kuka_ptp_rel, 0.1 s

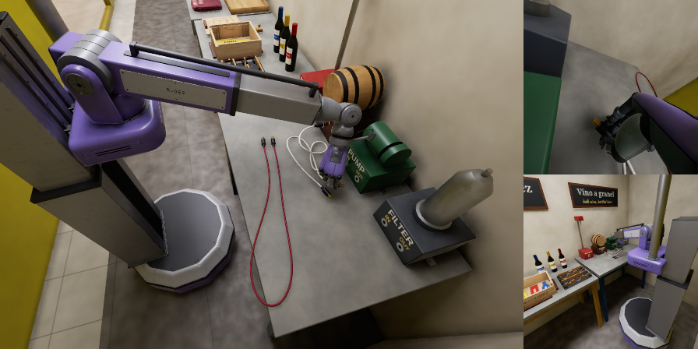R joints 21 78 208 -33 -87 117, 638 -340 860, 11 -2 -99, -66 -75 -6, 13, tips 16 34 122, 23 63 123, 6 60 123, -8 28 66, -16 31 57. Torso joints 705. Base. Camera 239 -684 1522, 21 56 -80, 94 -34 1

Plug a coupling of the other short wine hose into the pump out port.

PTP_REL {A1 0.49, A2 -0.06, A3 -12.0, A4 0.28, A5 3.99, A6 -5.82}
GRIP(0.0)
SET_thumb({thumb_x 0.2, thumb_y 0.4, thumb_z -1.1})
SET_ring({ring_x 0.1, ring_y -0.1, ring_z -1.4})
